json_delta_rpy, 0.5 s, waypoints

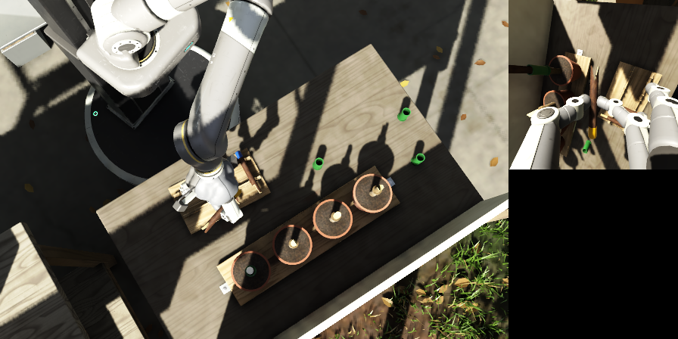R 514 -190 203, 29 -23 -93, -94 11 -32, 7, tips 0 -15 175, 30 98 175, 0 15 177, -30 95 176. Base. Camera 673 -256 1443, -12 15 -98, 78 62 -1

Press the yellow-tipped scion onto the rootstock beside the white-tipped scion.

{"arm": {"position": {"x": 84.9, "y": 28.5, "z": 55.7}, "rotation": {"roll": 18.1, "pitch": -14.0, "yaw": -35.8}, "grip": 0.00, "thumb": {"thumb_x": 0.0, "thumb_y": 30.7, "thumb_z": -17.5}, "index": {"index_x": 0.0, "index_y": 0.1, "index_z": 0.0}, "middle": {"middle_x": 0.0, "middle_y": -45.1, "middle_z": -29.0}, "ring": {"ring_x": 0.0, "ring_y": 0.5, "ring_z": -0.6}}}
